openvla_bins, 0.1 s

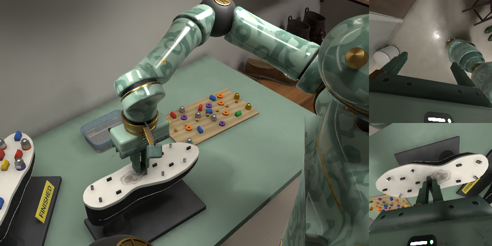R -95 89 812, -7 71 70, -81 37 -46, 11. L 33 452 223, -2 75 66, 23 -63 74, 110. Base. Camera 787, 2 -75 -66

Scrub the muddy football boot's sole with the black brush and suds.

123 130 126 128 128 128 0 128 128 128 128 128 128 255 128 128 128
